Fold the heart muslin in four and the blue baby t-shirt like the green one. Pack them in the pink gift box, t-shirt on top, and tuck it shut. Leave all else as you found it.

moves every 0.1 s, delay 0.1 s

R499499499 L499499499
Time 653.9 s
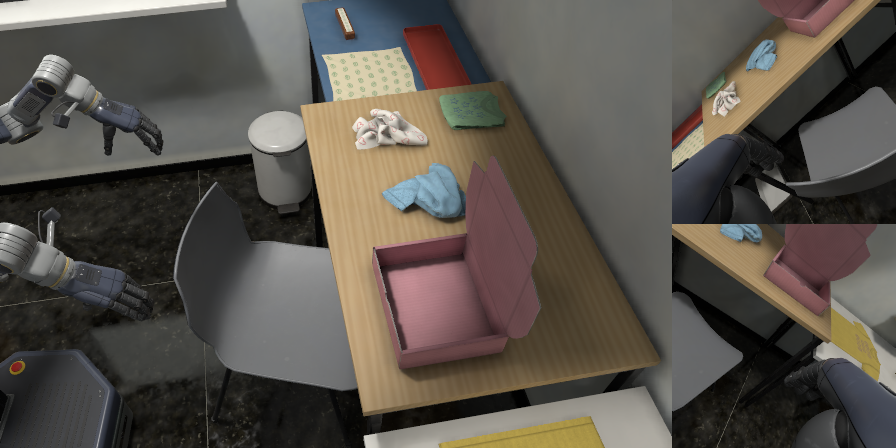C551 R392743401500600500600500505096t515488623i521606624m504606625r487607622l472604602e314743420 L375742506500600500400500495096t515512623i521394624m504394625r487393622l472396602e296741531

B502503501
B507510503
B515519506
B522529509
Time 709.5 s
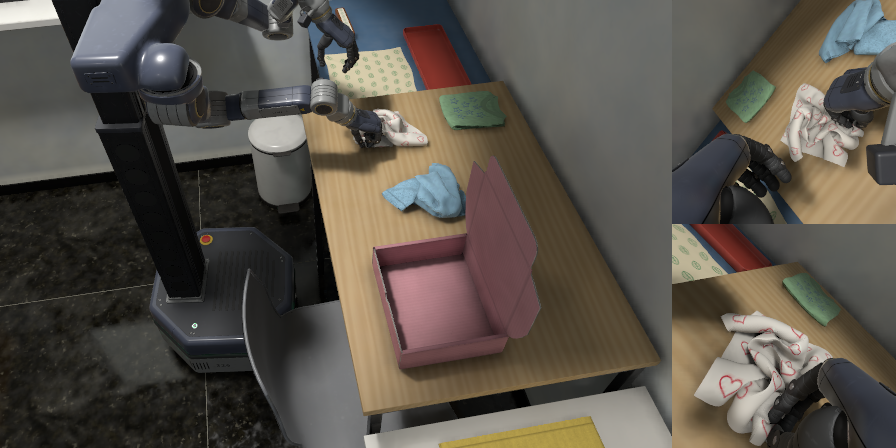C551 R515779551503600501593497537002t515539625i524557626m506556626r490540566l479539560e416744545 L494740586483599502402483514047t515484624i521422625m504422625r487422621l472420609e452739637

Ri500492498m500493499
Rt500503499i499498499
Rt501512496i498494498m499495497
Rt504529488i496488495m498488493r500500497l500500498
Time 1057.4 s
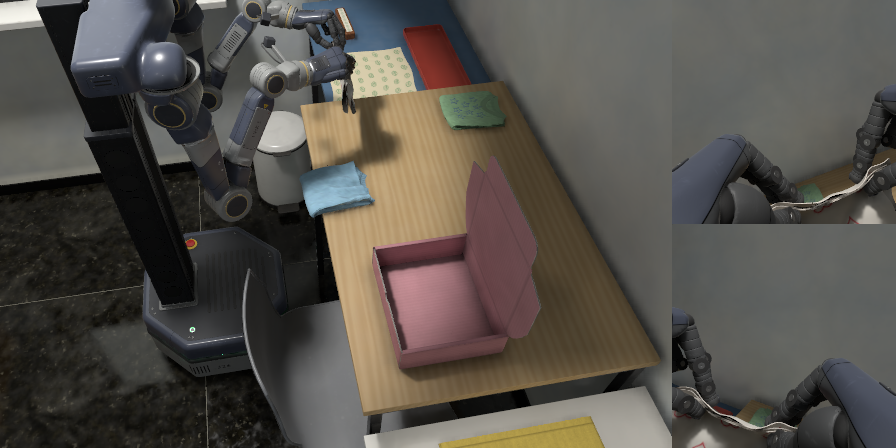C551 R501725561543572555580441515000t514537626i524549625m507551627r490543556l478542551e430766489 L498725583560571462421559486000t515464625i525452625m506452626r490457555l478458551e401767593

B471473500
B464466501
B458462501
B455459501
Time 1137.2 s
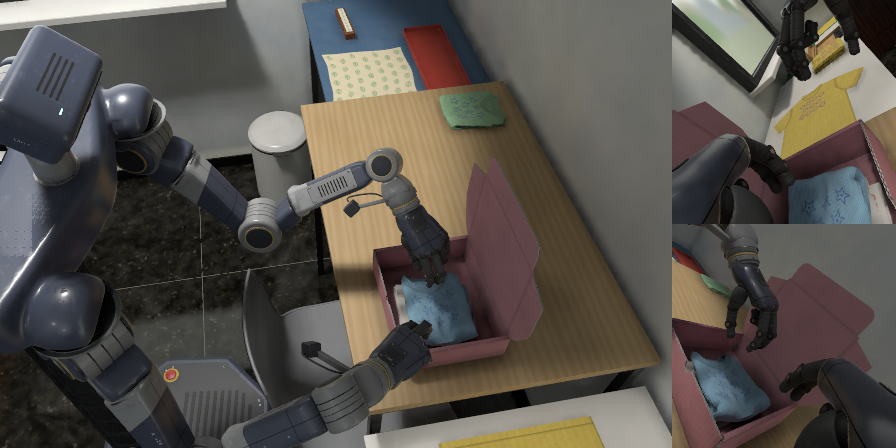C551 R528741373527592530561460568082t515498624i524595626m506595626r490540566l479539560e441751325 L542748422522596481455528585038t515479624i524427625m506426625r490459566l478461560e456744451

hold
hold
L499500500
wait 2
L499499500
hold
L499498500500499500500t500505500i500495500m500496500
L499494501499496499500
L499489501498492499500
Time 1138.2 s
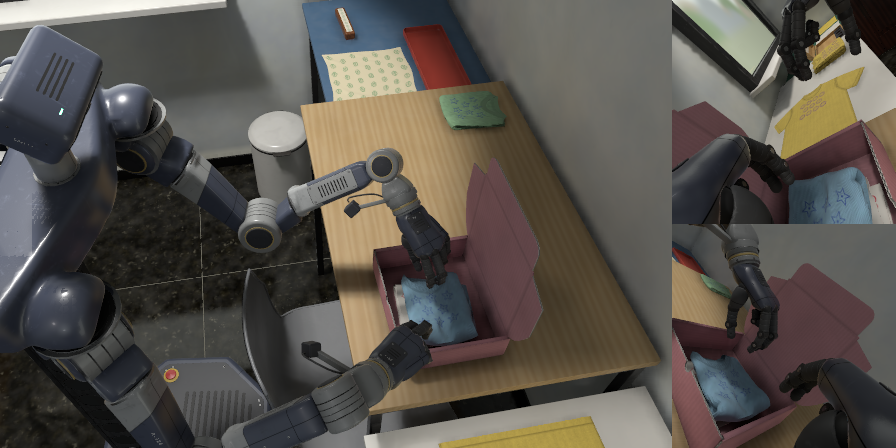C551 R528741373527592530561460568082t515498624i524595626m506595626r490540566l479539560e441751325 L542748422522596481454528584042t515482624i524425625m506424625r490459566l478461560e456744450

L500484502497488499500
L500480502496486498500e496502491
L500479502496485498500
L500479502497484499500
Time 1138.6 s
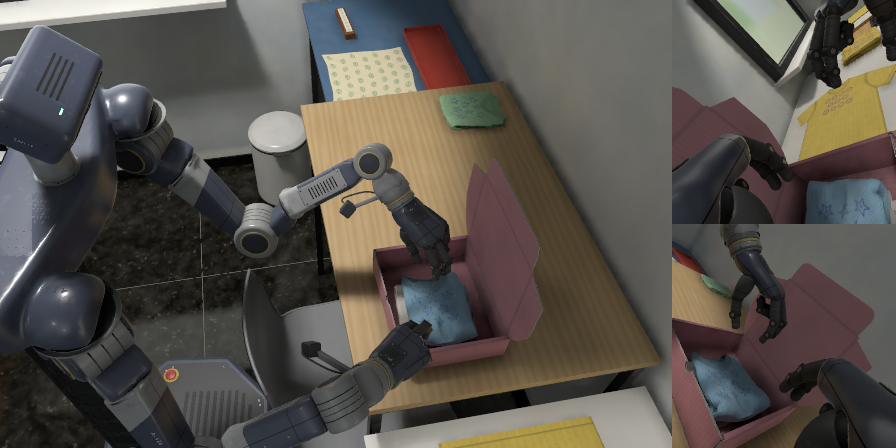C551 R528741373527592530561460568082t515498624i524595626m506595626r490540566l479539560e441751325 L543741422528594481440533573047t515484624i524422625m506423625r490459566l478461560e454746448

L500479502497484499500
L500479501496484498500
L500479502496485498500
L501478502496485498500
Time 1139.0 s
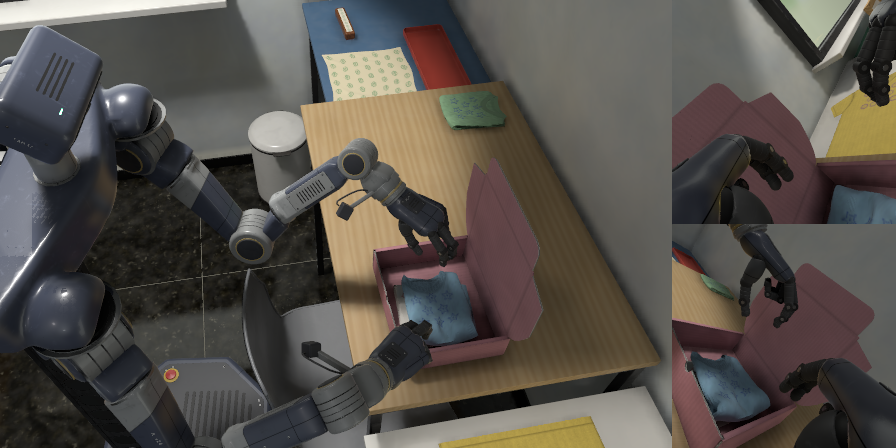C551 R528741373527592530561460568082t515498624i524595626m506595626r490540566l479539560e441751325 L544732423534592483425538554047t515484624i524422625m506423625r490459566l478461560e452746445

L503477502497485498500
L505476501497485498500
L508474502498485497500
L511473502498486496500
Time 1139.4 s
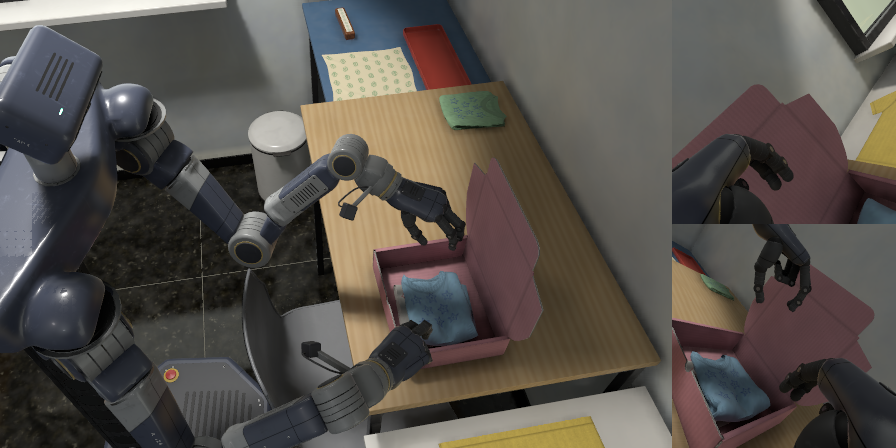C551 R528741373527592530561460568082t515498624i524595626m506595626r490540566l479539560e441751325 L546722424541590487416542534047t515484624i524422625m506423625r490459566l478461560e453744441

L512474502498486496500
L512474502498486496500
L512474502499487495500
L512473502499487495500
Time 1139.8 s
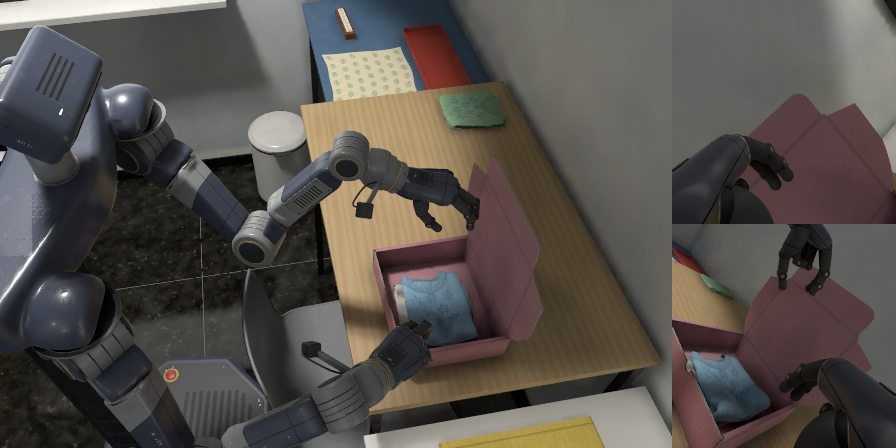C551 R528741373527592530561460568082t515498624i524595626m506595626r490540566l479539560e441751325 L552710425548588494414548515047t515484624i524422625m506423625r490459566l478461560e457739437

L512474502498487496500
L513474503498487496500
L517478504499489497500
L521482504500491498500
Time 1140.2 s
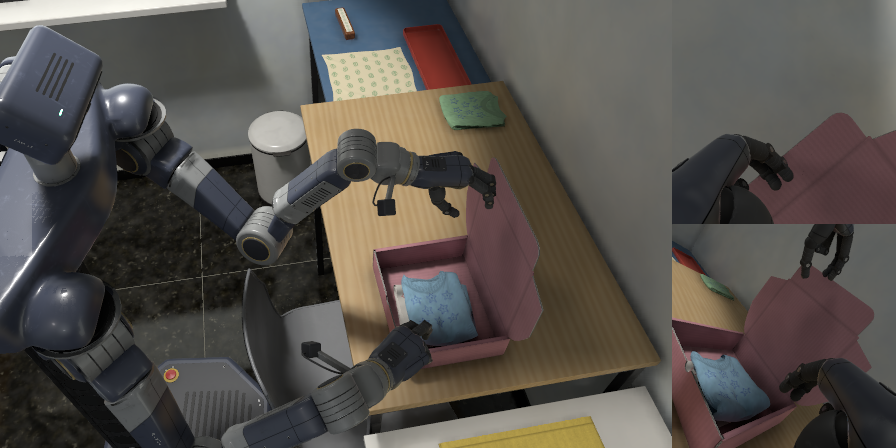C551 R528741373527591530561460568082t515498624i524595626m506595626r490540566l479539560e441751325 L559699426553585502415553497047t515484624i524422625m506423625r490459566l478461560e461731433

L524485505500492498500
L525489505500493499500
L525496505500495500500
L523503505500496500500
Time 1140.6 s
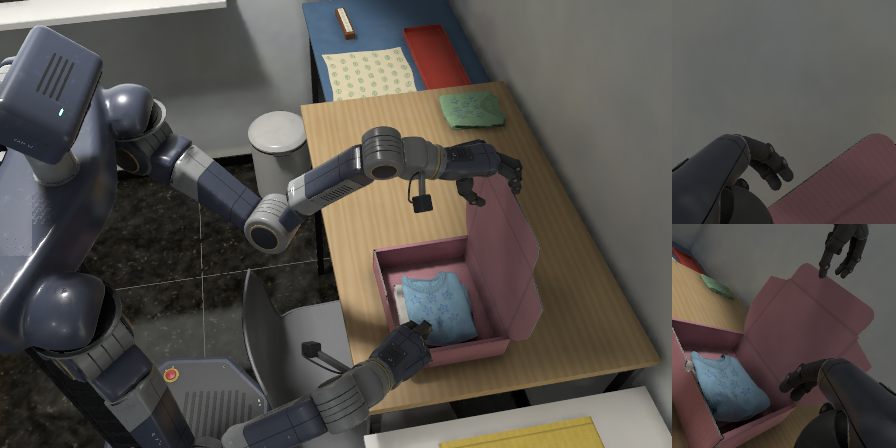C551 R528741373527591530561460568082t515498624i524595626m506595626r490540566l479539560e441751325 L570694428553584508417554488047t515484624i524422625m506423625r490459566l478461560e466721433

L516514504499498501500
L508522503499499502500
L502520502
L499513501
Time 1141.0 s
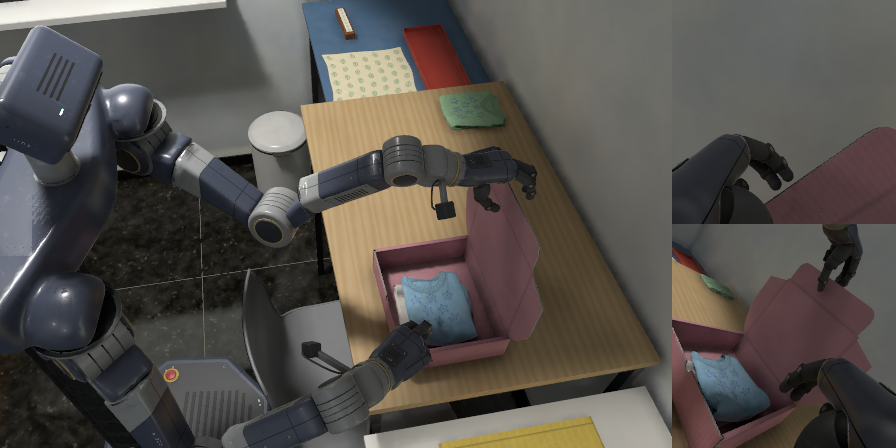C551 R528741373527592530561460568082t515498624i524595626m506595626r490540566l479539560e441751325 L576701429551585509416552484047t515484624i524422625m506423625r490459566l478461560e468718435

L498506501500501500500
hold
hold
hold
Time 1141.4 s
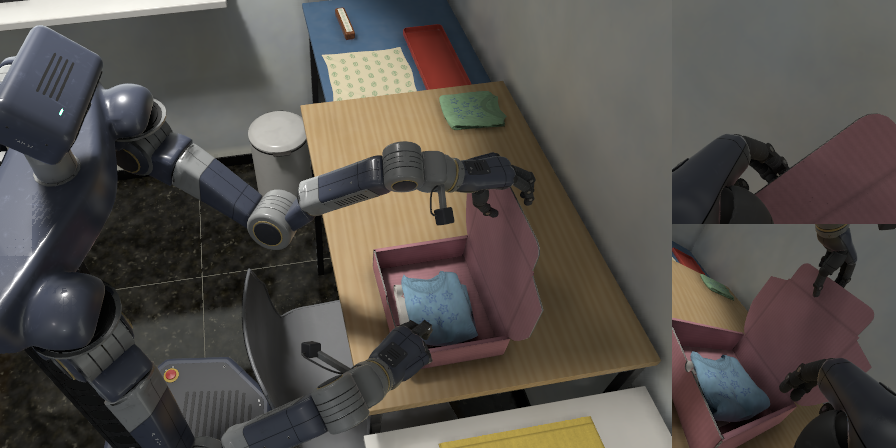C551 R528741373527591530561460568082t515498624i524595626m506595626r490540566l479539560e441751325 L576703429551586509416552485047t515484624i524422625m506423625r490459566l478461560e467721435

Lt500494500i500505500m500504500
hold
Lt500494500i500505500m500504500
Lt500496500i500505500m500504500
Lt500496500i500505500m500504500
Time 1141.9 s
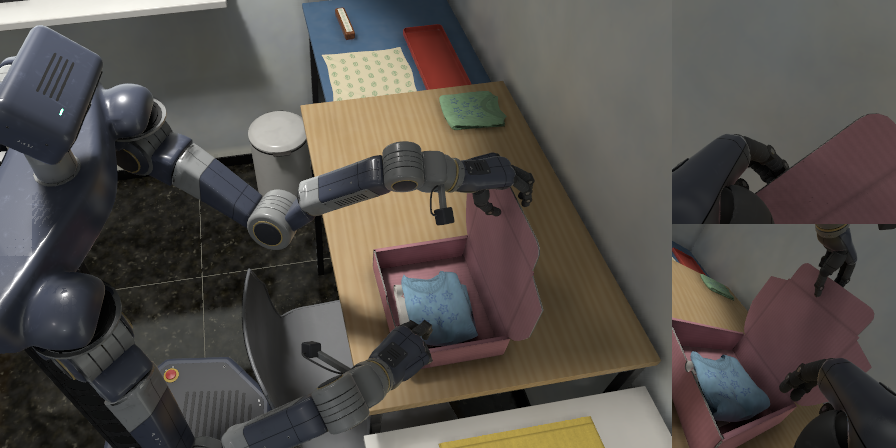C551 R528741373527591530561460568082t515498624i524595626m506595626r490540566l479539560e441751325 L576703429551586509416552485036t515478624i524428625m506427625r490459566l478461560e467720435

Li500505500m500504500
Lt500496500i500505500m500504500
Lt500496500i500505500m500504500
Lt500496500i500505500m500504500
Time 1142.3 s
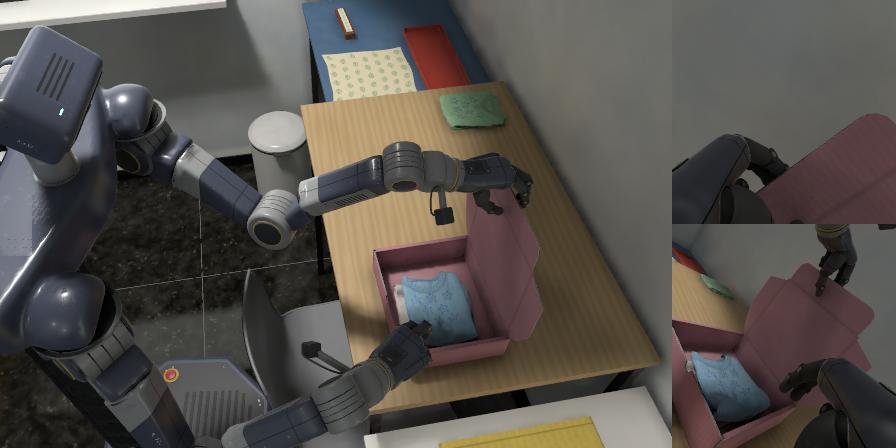C551 R528741373527591530561460568082t515498624i524595626m506595626r490540566l479539560e441751325 L576703429551586509416552485026t515474624i524434625m506432625r490459566l478461560e467720435

Lt500496500i500505500m500504500
Lt500496500i500505500m500504500
Lt500496500i500506500m500504500
Lt500496500i500506500m500504500
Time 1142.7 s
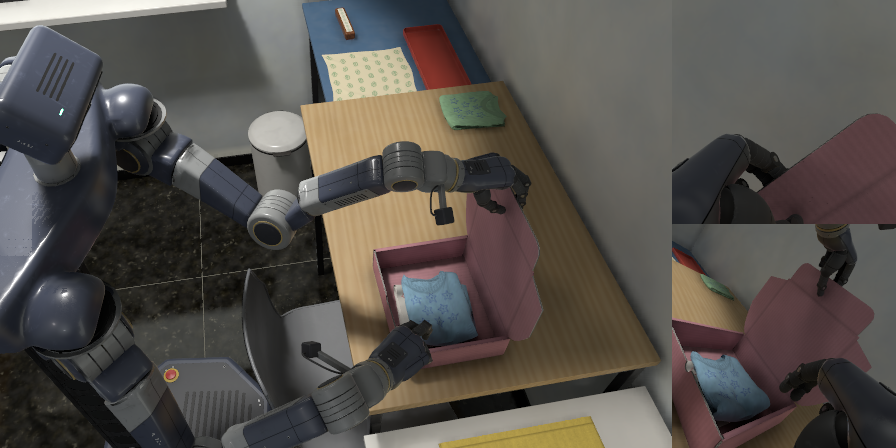C551 R528741373527591530561460568082t515498624i524595626m506595626r490540566l479539560e441751325 L576703429551586509416552485015t515469624i524440626m506437625r490459566l478461560e467720435

Lt500496500i500506500m500504501
Lt500496500i499506500m500504501
Lt500501500i499501499m500505500
Lm500506500
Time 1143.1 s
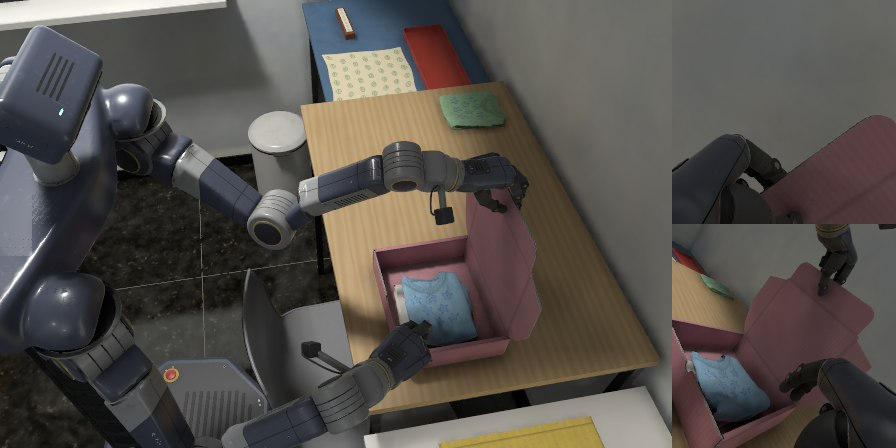C551 R528741373527591530561460568082t515498624i524595626m506595626r490540566l479539560e441751325 L576703429551586509416552485008t515467625i524445627m506442626r490459566l478461560e467720435

L499500501t500500499m500506499
Lt500497499i500501500m500500499
Lt500493499i500503500m500500499r500500499l501500499
Lt501490498i499505499m500501499r500500497l501500497
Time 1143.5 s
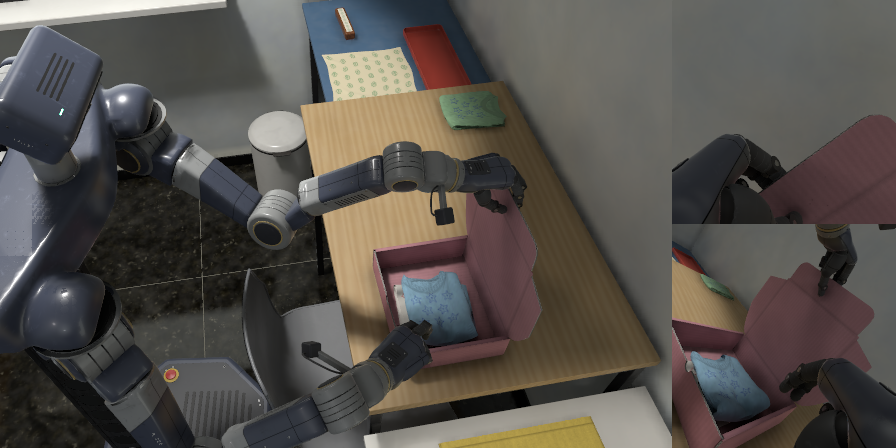C551 R528741373527592530561460568082t515498624i524595626m506595626r490540566l479539560e441751325 L576703429551586509416552485005t515467624i523446625m506447625r490459566l478461560e467720435

hold
Lt501491497i499505498m500503499r500500497l501500497
Lr500500497l501499497
hold
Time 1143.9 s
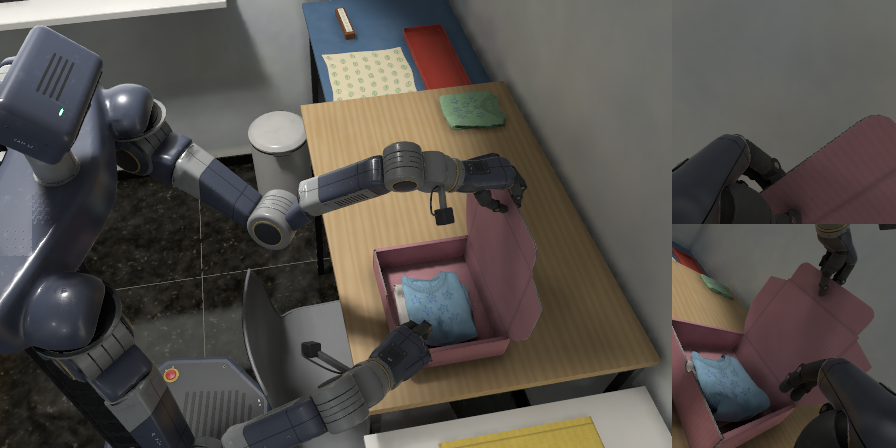C551 R528741373527591530561460568082t515498624i524595626m506595626r490540566l479539560e441751325 L576703429551586509416551485002t515464624i523448625m506448624r490460562l479461556e467720435

Lr500500497l500500498
Ll500500498
Lr500499497l500500498
hold
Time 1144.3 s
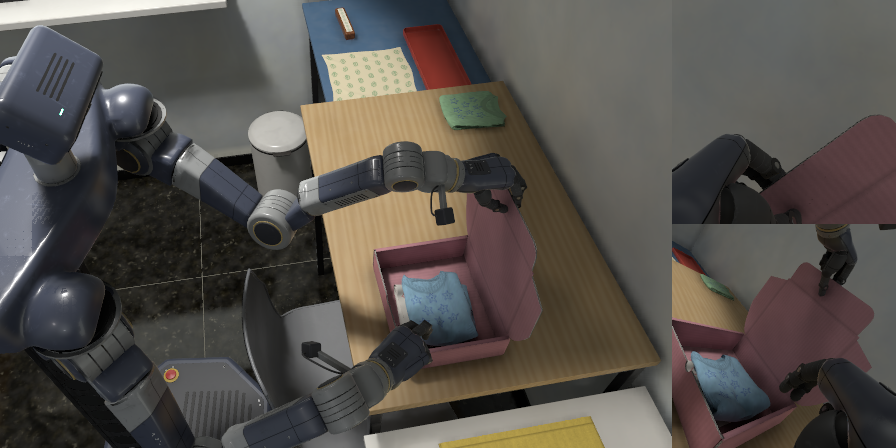C551 R528741373527591530561460568082t515498624i524595626m506595626r490540566l479539560e441751325 L576703429551586509416551485001t515464624i523448625m506448624r490459559l479460553e467720435

Lr500499498l500499498
hold
L498498502
Lr500499499l500499499
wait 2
L496500501501500495500
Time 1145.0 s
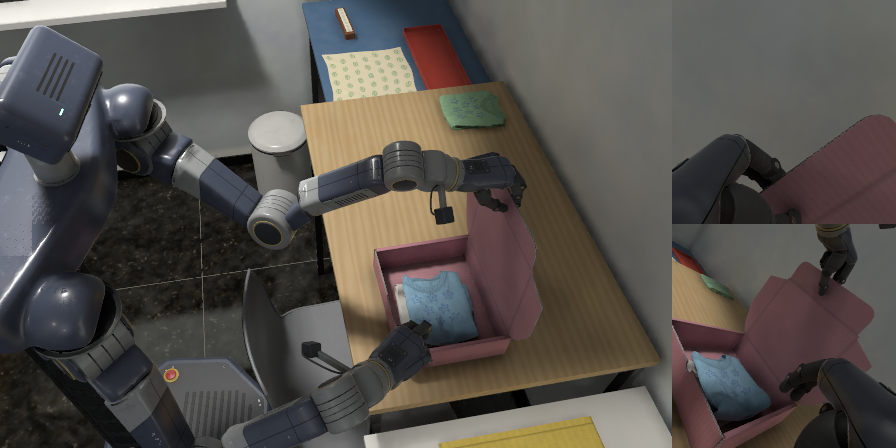C551 R528741373527591530561460568082t515498624i524595626m506595626r490540566l479539560e441751325 L576703429551586509416552485001t515464624i523448625m506448624r490458556l478458551e467720435

L493501500501500490500
L491501499502500486500e485528500
L491501500503499484500
L491503500503500484500
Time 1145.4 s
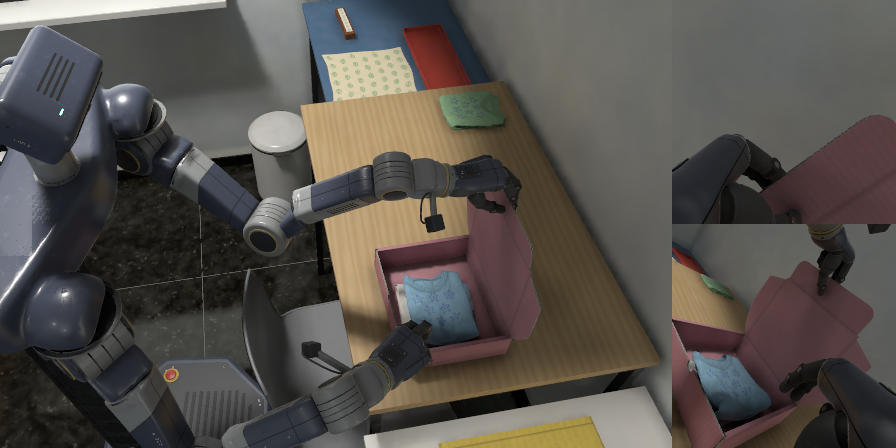C551 R528741373527592530561460568082t515498624i524595626m506595626r490540566l479539560e441751325 L575703429561579511423562486002t515465624i523448625m506448624r490458556l478458551e463728435

L491504500502500484500
L492505501502500483500
L492506501503500483500
L493507501503500484500
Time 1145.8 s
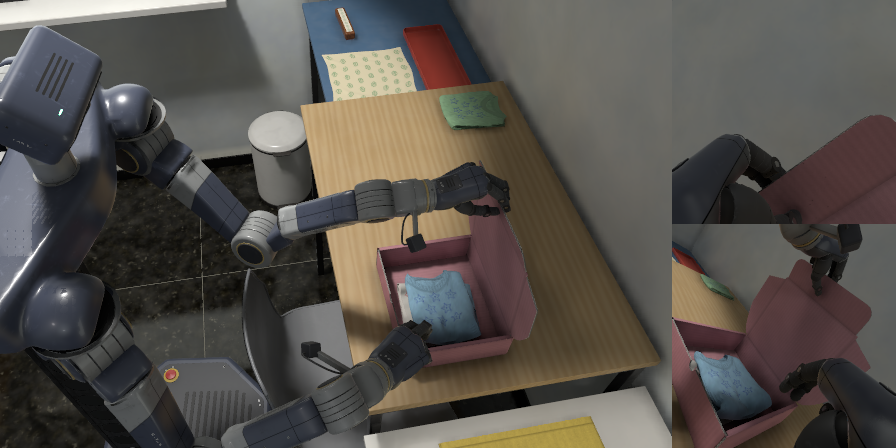C551 R528741373527591530561460568082t515498624i524595626m506595626r490540566l479539560e441751325 L572704428578561514440579489003t515465624i524446625m506448624r490458556l478458550e456740437

L494508501502500485500
L497507501502500490500
hold
hold
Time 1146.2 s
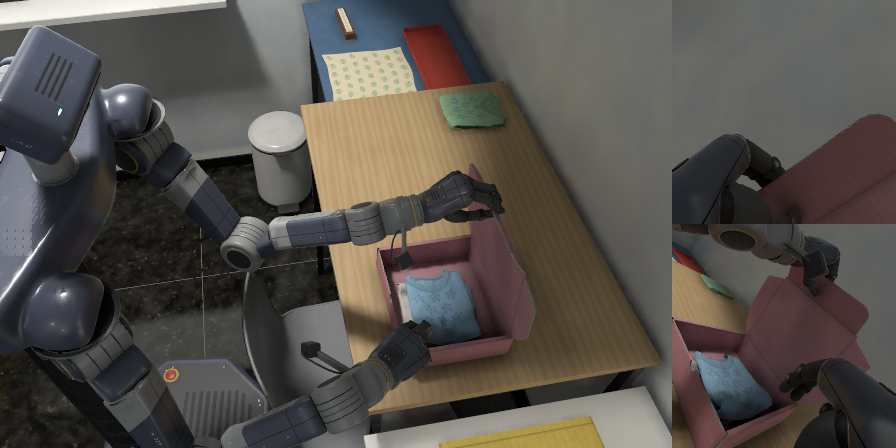C551 R528741373527591530561460568082t515498624i524595626m506595626r490540566l479539560e441751325 L569705428588544516456590492003t515464624i524446625m506448624r490458556l478458550e449747440

L501503501500500500500
L500504502500500499500
L499506502501500494500
L497509502502499489500
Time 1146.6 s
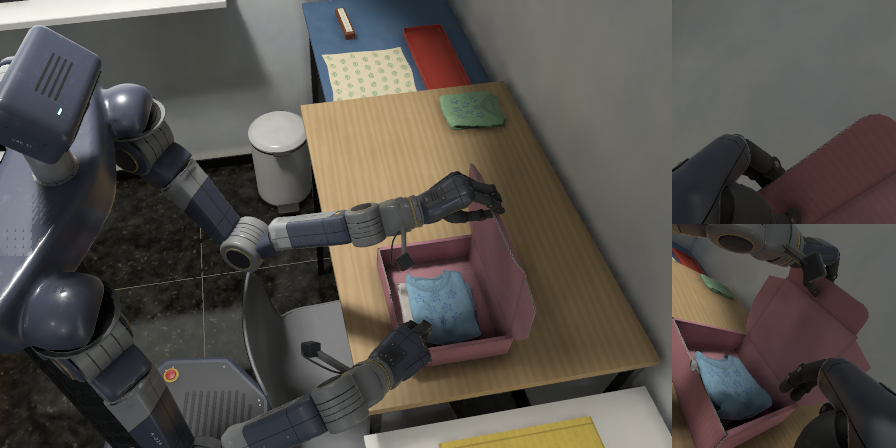C551 R528741373527591530561460568082t515498624i524595626m506595626r490540566l479539560e441751325 L569705428589543516457590492003t515464624i524446625m506448624r490458556l478458550e449748440

L497512501502499488500
L497514501502500488500
L498514502502500489500
L500514502502500490500t501496499m499505497r500499500
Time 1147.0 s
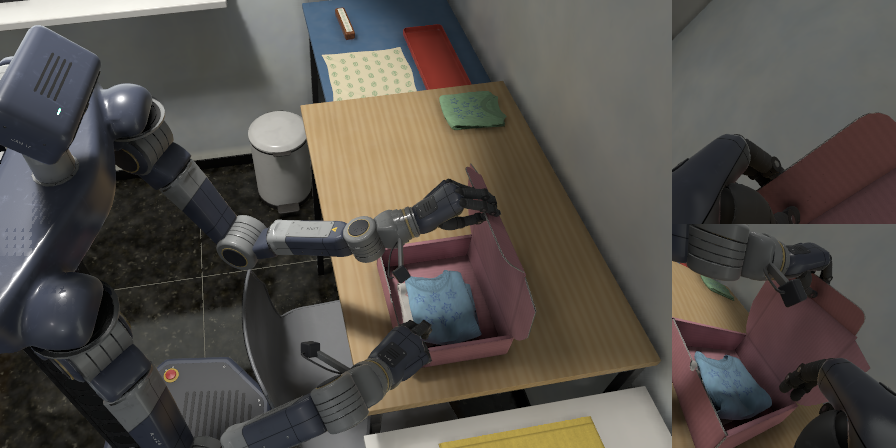C551 R528741373527591530561460568082t515498624i524595626m506595626r490540566l479539560e441751325 L568707427595527517473596494001t515462623i524446625m507446625r490458556l478458550e446751445

L501512502502500493500
hold
hold
hold
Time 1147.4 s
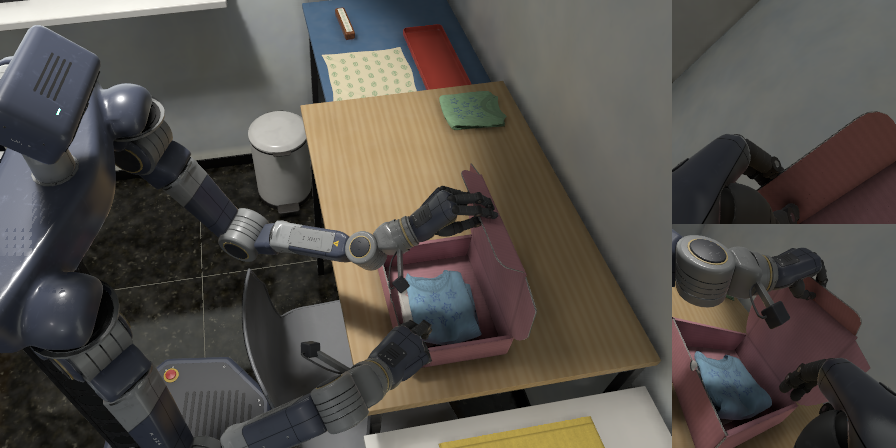C551 R528741373527591530561460568082t515498624i524595626m506595626r490540566l479539560e441751325 L567709427597516518484599497000t515460623i524445626m506445625r490457556l478458550e446752450

L501502502t500499500i499504499m500504499
L499498501t500501500i500501500m500501500
Lt500501500i500498500m500498500
L499499502t500502500i500497500m500496500
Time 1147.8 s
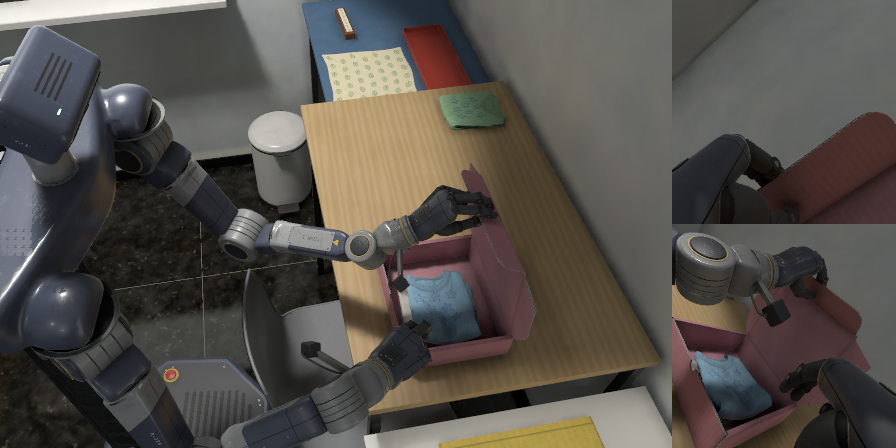C551 R528741373527592530561460568082t515498624i524595626m506595626r490540566l479539560e441751325 L567708427597517517483599497001t515461623i524445626m506445626r490457556l478458550e446753450

Lt500503500i500496500m500495500
Lt500509500i500491499m500491500r500501502l500501501
Lt500520501i500483499m500484500r500503506l501502505
Lt500517501i499482498m500486500r500501506l500501504
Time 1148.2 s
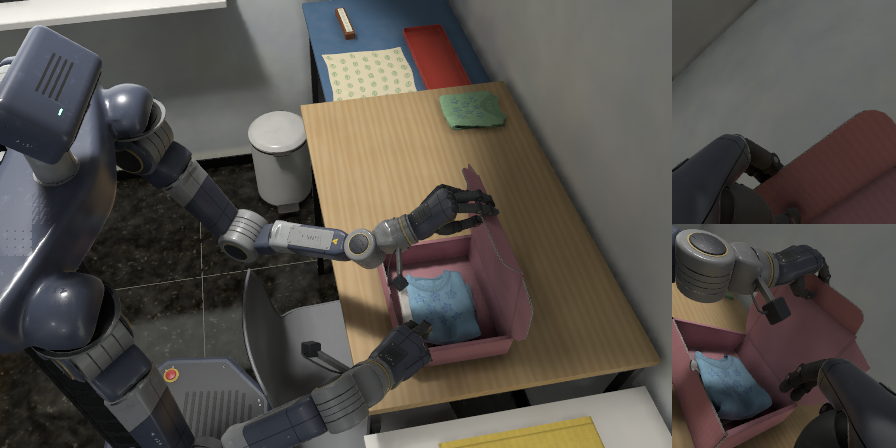C551 R528741373527591530561460568082t515498624i524595626m506595626r490540566l479539560e441751325 L567708427597517517483599497012t515465623i524437626m506439625r490457557l478459551e446753450

Lt500510501i498485498m500491500r500501504l501502504
Lr500501504l500501504
Li499497499l501501504
L498499501i501503501r500500502
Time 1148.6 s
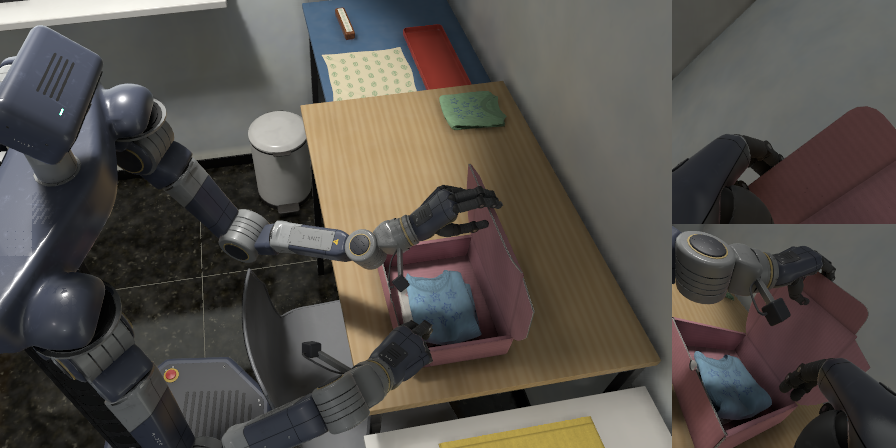C551 R528741373527592530561460568082t515498624i524595626m506595626r490540566l479539560e441751325 L567708427597517517483599497045t515481624i523418624m506425625r490459563l479461556e446753450

Li501507502r500500501
L498501501500500499500i501507502l500500501
L498505501500500497500i500508501
L497509501500500496500i500507500
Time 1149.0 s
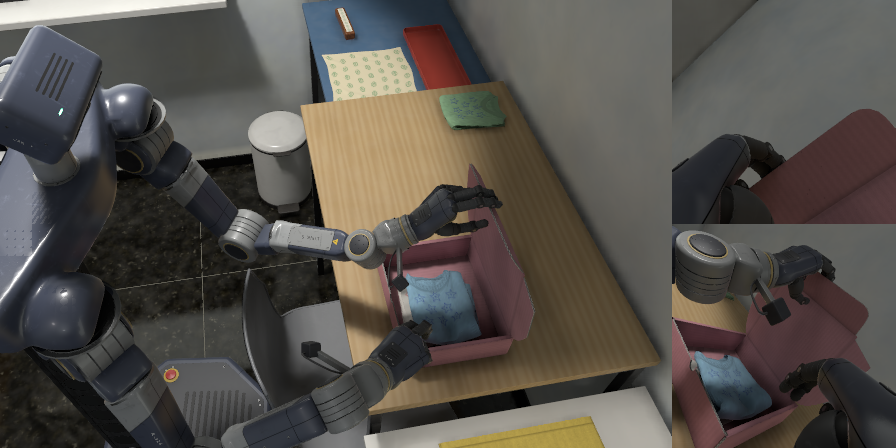C551 R528741373527591530561460568082t515498624i524595626m506595626r490540566l479539560e441751325 L567708427597516517484599497044t515481624i524420626m506425625r490460566l479461559e446753450

L497510500501500496500i500508500
L497511500501500497500i500508499
L497511500501500498500i500509499
L498509500501500499500i499509499
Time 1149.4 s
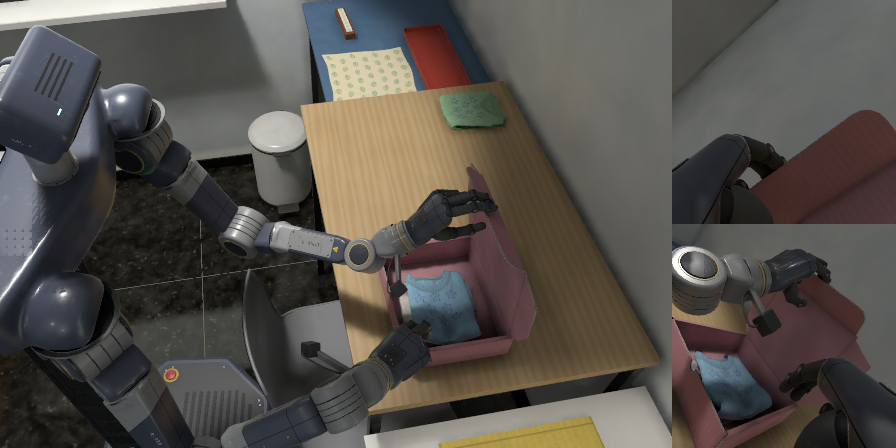C551 R528741373527591530561460568082t515498624i524595626m506595626r490540566l479539560e441751325 L565710427598510518490600498043t515481624i524421626m506425625r490460566l479461559e446753453

Li499509499
L500505501500500500500
hold
hold
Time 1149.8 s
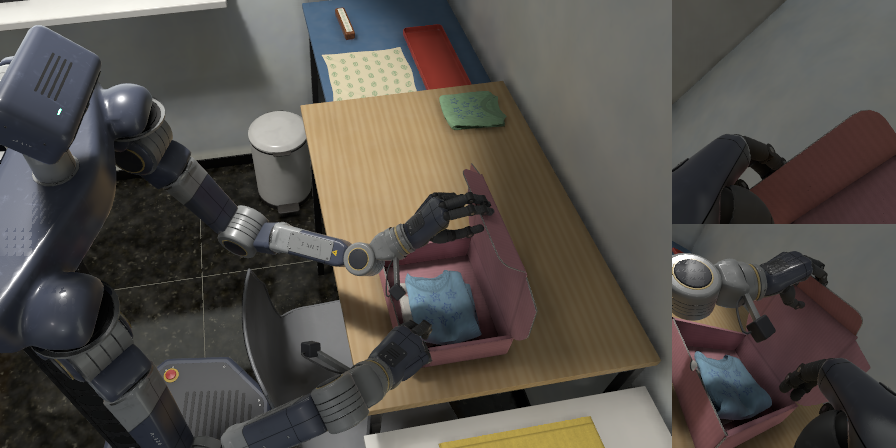C551 R528741373527591530561460568082t515498624i524595626m506595626r490540566l479539560e441751325 L565711427598508518492600498042t515481624i524424625m506424626r490460566l479461559e445754454

hold
L500506501501500500500
L499508501501500499500i499508499
hold
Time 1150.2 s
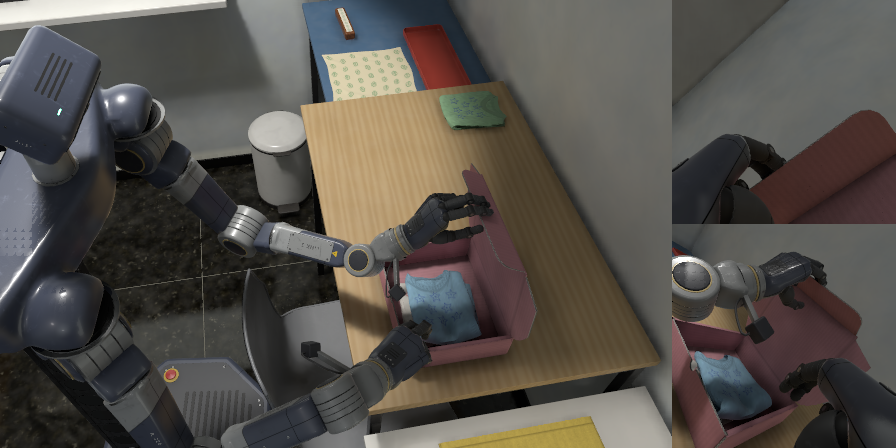C551 R528741373527591530561460568082t515498624i524595626m506595626r490540566l479539560e441751325 L564712427598507518493600498042t515481624i524425625m506424626r490460566l479461559e445754454

L500505501
Li500504500
hold
L499502501t500504500i500499501m500496500r499500501
L498498501t500513500i500489501m500488500
L496494501t500520500i499478500m500480500
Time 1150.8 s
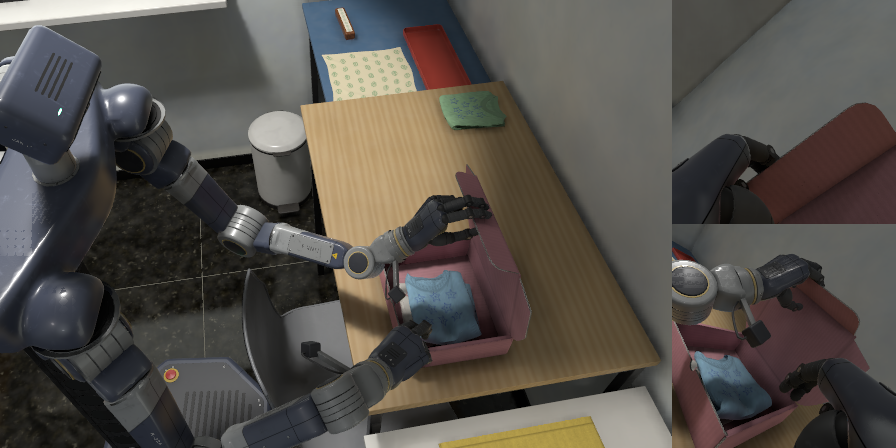C551 R528741373527591530561460568082t515498624i524595626m506595626r490540566l479539560e441751325 L564713427598507518494600499041t515482624i524426625m506424625r490460566l479461559e445754454

L496495501t500520500i499475499m500481500
L497498501i499480498
Li500488498
Lt500501500i500498499
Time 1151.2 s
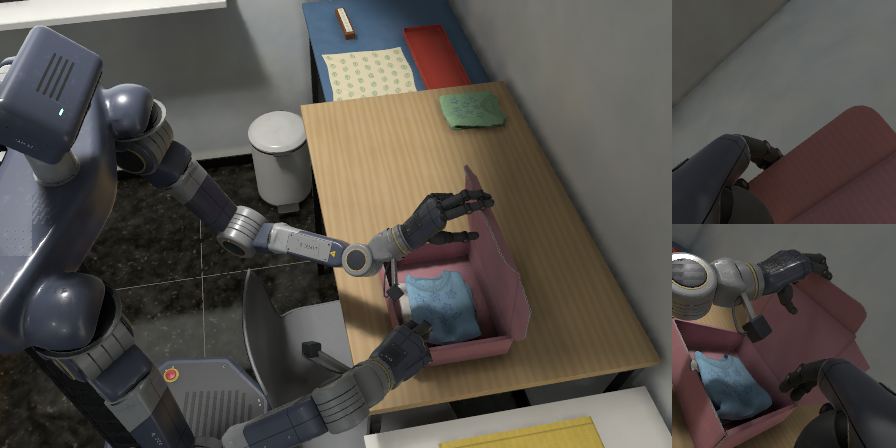C551 R528741373527592530561460568082t515498624i524595626m506595626r490540566l479539560e441751325 L563711427598507518493600499089t515504625i523398625m506402626r490460566l479461560e444754454

Li501505501
Li501507501
hold
Li500503501
Li500503501
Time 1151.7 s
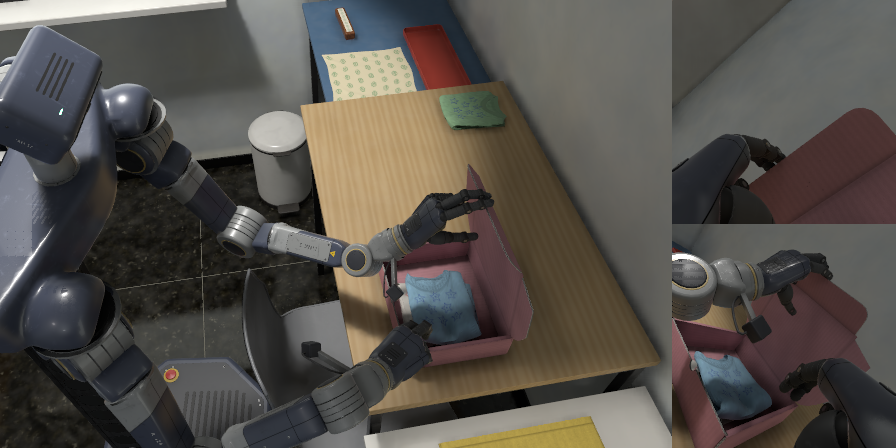C551 R528741373527591530561460568082t515498624i524595626m506595626r490540566l479539560e441751325 L563711427598507518493600499090t515505625i524399625m506401626r490460566l479461560e444754454

hold
Li500504501
L499501500
hold
Li500504501
Li500505501
hold
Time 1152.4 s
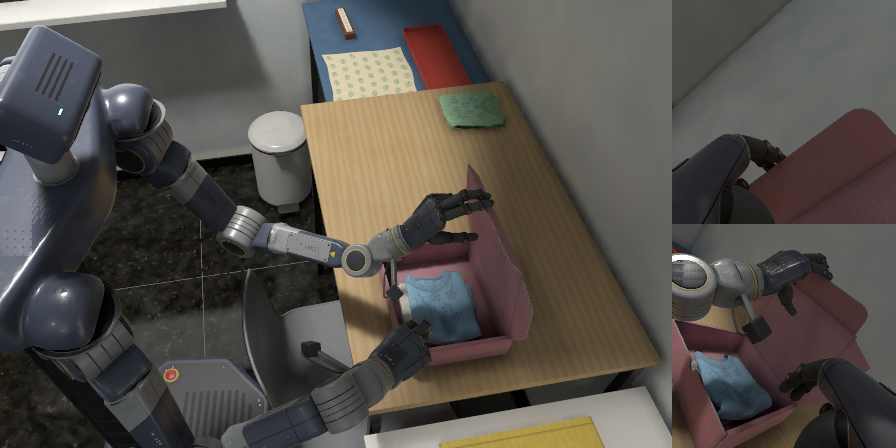C551 R528741373527591530561460568082t515498624i524595626m506595626r490540566l479539560e441751325 L563711427598507518493600499090t515505625i524400625m506401626r490460566l479461560e444754454

L499502501
L498504500i500505500
L496507500
L494508500i500506501
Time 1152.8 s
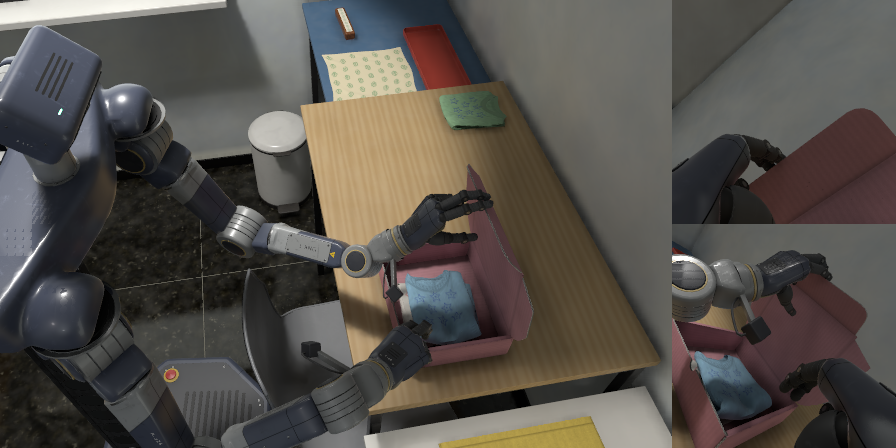C551 R528741373527591530561460568082t515498624i524595626m506595626r490540566l479539560e441751325 L563712427598506518494600499090t515505625i524400625m506401626r490460566l479461560e444755454

L494507500
hold
Li499508502
hold
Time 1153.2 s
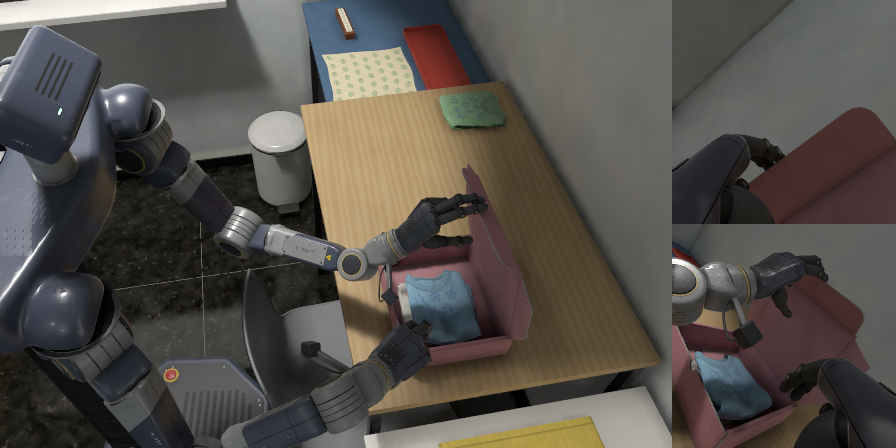C551 R528741373527591530561460568082t515498624i524595626m506595626r490540566l479539560e441751325 L561714426598506518494600499090t515505625i524400625m506401626r490460566l479461560e442756455

hold
L498505501i500509502
L496508501
L496510500
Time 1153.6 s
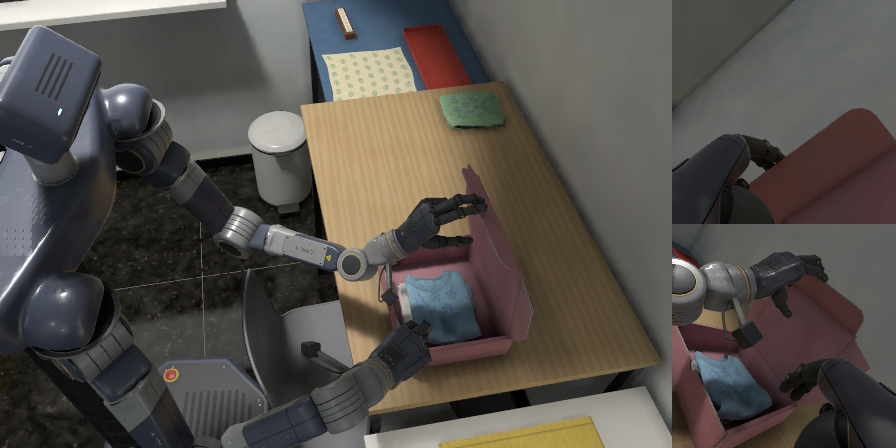C551 R528741373527591530561460568082t515498624i524595626m506595626r490540566l479539560e441751325 L561714426598506518494600499090t515505625i523400625m506401626r490460566l479461560e442756455

L496510500
L498508501i500510502
L500505501
hold
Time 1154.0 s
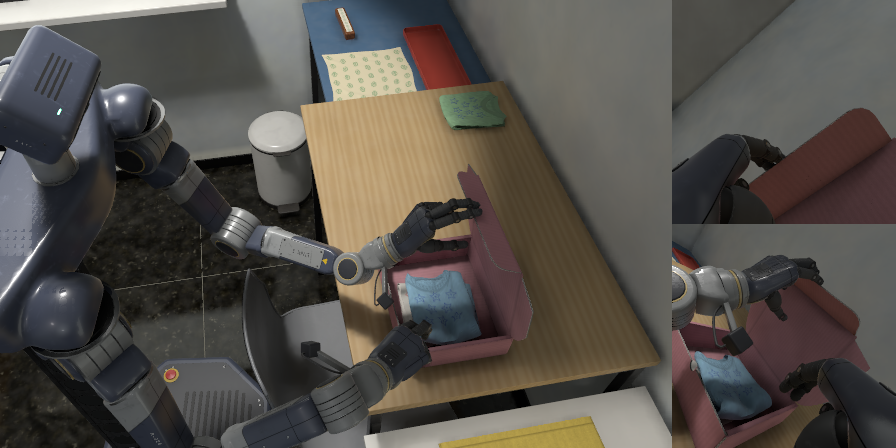C551 R528741373527591530561460568082t515498624i524595626m506595626r490540566l479539560e441751325 L559716426598506518494600499090t515505625i524400625m506401626r490460566l479461560e441757455

Li499510501
Li499510501
hold
L500504501
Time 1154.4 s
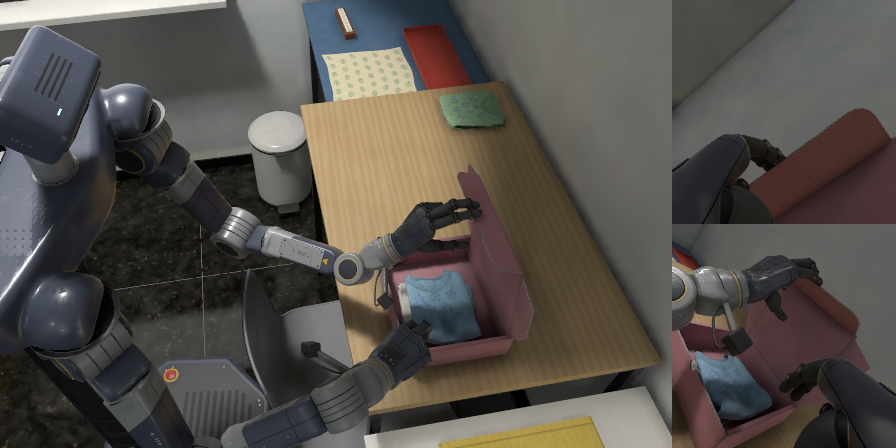C551 R528741373527591530561460568082t515498624i524595626m506595626r490540566l479539560e441751325 L559717426598506518494600499089t515505625i524402625m506401626r490460566l479461560e441757455

L499507501
L498510501
L498512501
L498511501e496502498
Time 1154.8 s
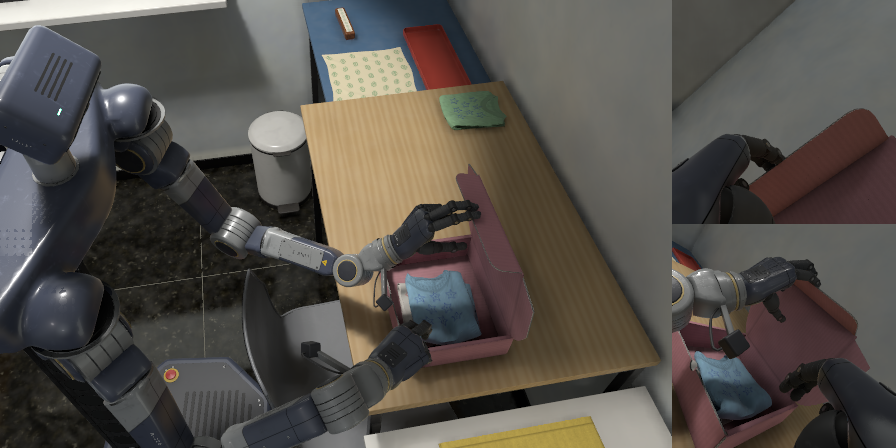C551 R528741373527591530561460568082t515498624i524595626m506595626r490540566l479539560e441751325 L559718426598506518494600499088t515505625i523403625m506401626r490460566l479461560e440757455

L499508501i500507502
hold
hold
hold
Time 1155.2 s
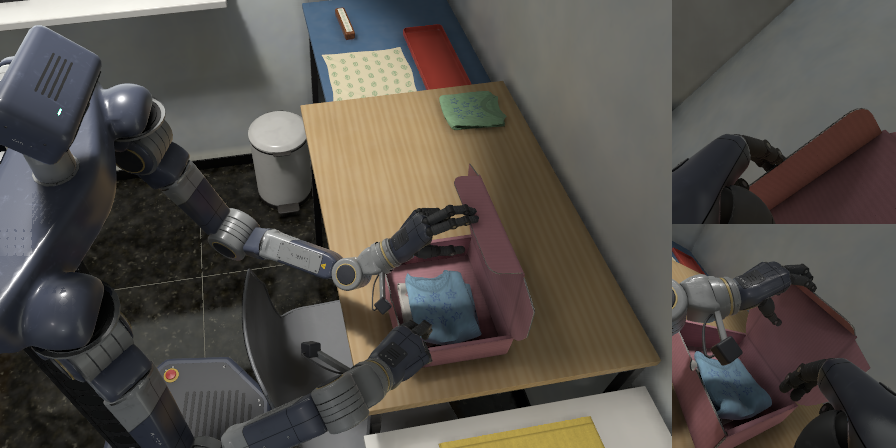C551 R528741373527591530561460568082t515498624i524595626m506595626r490540566l479539560e441751325 L558720426598506518494600499088t515505625i523402626m506401626r490460566l479461560e439758455

Li500506501
hold
L499504501
L498508501i500505501
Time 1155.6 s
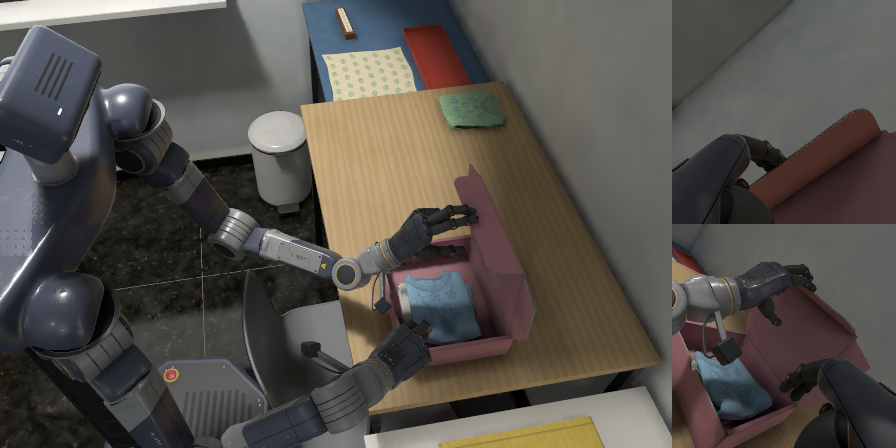C551 R528741373527591530561460568082t515498624i524595626m506595626r490540566l479539560e441751325 L558721426598506518494600499088t515505625i524403626m506401626r490460566l479461560e439758455

L499511501
L500511501
L500510501
L501510501m500501500
